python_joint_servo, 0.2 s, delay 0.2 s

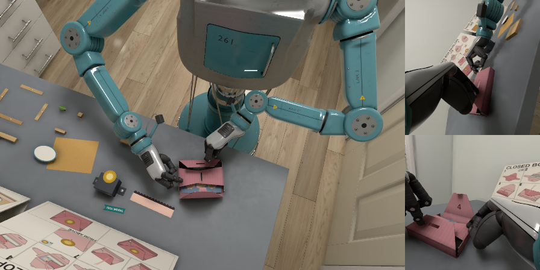R joints 41 49 -67 97 118 -4 -26, 492 -101 850, 9 72 -68, 89 25 38, 0, tips 21 44 80, 17 50 125, 6 44 74. L joints 61 27 -101 121 -16 -68 69, 417 -20 866, 48 -10 -87, -65 63 -43, 0, tips 21 -44 80, 17 -48 124, 6 -43 75. Torso joints 310. Base. Camera 718 -28 1733, -40 -3 -92, -19 98 5
right.servo_j([0.707, 0.858, -1.170, 1.700, 2.061, -0.067, -0.457])
right.gripper.move(0.000)
right.move_thumb(0.021, 0.044, 0.080)
right.move_index(0.017, 0.050, 0.125)
right.move_middle(0.006, 0.044, 0.074)
left.servo_j([1.060, 0.473, -1.760, 2.114, -0.276, -1.195, 1.210])
left.gripper.move(0.000)
left.move_thumb(0.021, -0.044, 0.080)
left.move_index(0.017, -0.048, 0.124)
left.move_middle(0.006, -0.043, 0.075)
torso.move(0.310)
base.move(0.000, 0.000, 0.000)

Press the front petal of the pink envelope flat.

right.servo_j([0.675, 0.845, -1.127, 1.694, 1.914, -0.092, -0.330])
right.move_index(0.017, 0.049, 0.125)
left.servo_j([1.059, 0.484, -1.760, 2.088, -0.282, -1.158, 1.220])
left.move_thumb(0.022, -0.044, 0.080)
left.move_index(0.017, -0.048, 0.125)
left.move_middle(0.006, -0.044, 0.075)
